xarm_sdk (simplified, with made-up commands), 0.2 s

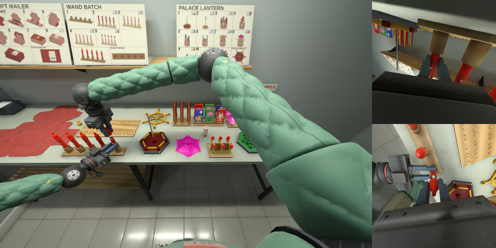R 635 313 162, 0 0 -100, 95 -31 0, 22. L 629 317 74, 85 -52 -10, 53 85 0, 18. Base. Camera 144 -5 610, 74 -11 -67, -15 -99 1
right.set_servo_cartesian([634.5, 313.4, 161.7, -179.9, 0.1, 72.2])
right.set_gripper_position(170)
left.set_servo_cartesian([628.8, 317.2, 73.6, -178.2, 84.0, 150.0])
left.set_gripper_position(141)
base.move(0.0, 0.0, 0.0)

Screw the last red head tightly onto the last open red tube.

right.set_servo_cartesian([634.2, 313.6, 145.9, -180.2, 0.1, 73.3])
right.set_gripper_position(139)
left.set_servo_cartesian([628.8, 317.2, 73.6, -178.8, 84.0, 149.4])
left.set_gripper_position(0)
